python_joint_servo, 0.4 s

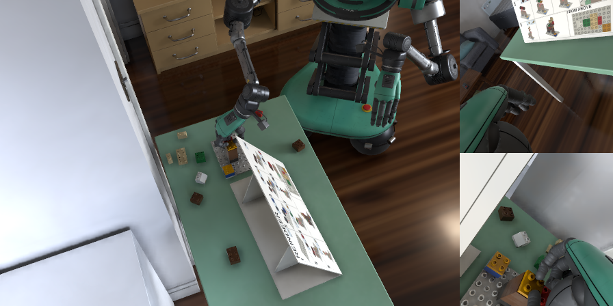R joints 116 30 -103 61 63 -81 87, 742 -282 91, 0 0 -100, 60 -80 0, 6, tips 17 31 106, 18 62 107, 6 43 74, -10 40 66, -22 39 60. L joints 61 27 -23 123 29 -114 36, 543 155 151, 0 0 -100, -100 0 0, 96, tips 15 12 123, 21 -106 124, 4 -106 125, -13 -107 122, -28 -104 102. Torso joints 106. Base. Camera 1627 90 1546, -49 -21 -84, -27 96 -8
right.servo_j([2.028, 0.523, -1.802, 1.056, 1.100, -1.420, 1.525])
right.gripper.move(0.006)
right.move_thumb(0.017, 0.031, 0.106)
right.move_index(0.018, 0.062, 0.107)
right.move_middle(0.006, 0.043, 0.074)
right.move_ring(-0.010, 0.040, 0.066)
right.move_little(-0.022, 0.039, 0.060)
left.servo_j([1.060, 0.467, -0.404, 2.155, 0.511, -1.992, 0.635])
left.gripper.move(0.096)
left.move_thumb(0.015, 0.012, 0.123)
left.move_index(0.021, -0.106, 0.124)
left.move_middle(0.004, -0.106, 0.125)
left.move_ring(-0.013, -0.107, 0.122)
left.move_little(-0.028, -0.104, 0.102)
torso.move(0.106)
base.move(0.000, 0.000, 0.000)

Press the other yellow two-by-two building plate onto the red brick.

right.servo_j([2.003, 0.520, -1.804, 1.050, 1.092, -1.402, 1.535])
right.gripper.move(0.000)
right.move_thumb(0.018, 0.037, 0.103)
right.move_index(0.019, 0.054, 0.105)
right.move_middle(0.006, 0.043, 0.069)
right.move_ring(-0.010, 0.040, 0.061)
right.move_little(-0.021, 0.040, 0.056)
left.servo_j([1.063, 0.465, -0.406, 2.150, 0.510, -1.992, 0.634])
